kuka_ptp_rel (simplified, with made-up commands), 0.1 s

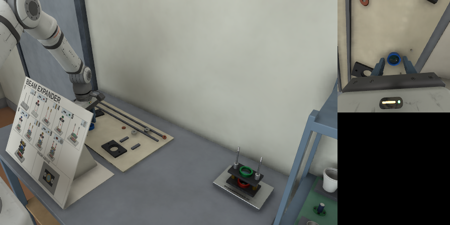R joints -32 54 90 0 36 101, 564 311 32, -1 -1 -100, -93 -36 1, 51. Torso joints 558. Base. Camera 93 -557 629, 65 57 -51, 66 -75 0

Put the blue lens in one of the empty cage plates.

; hold
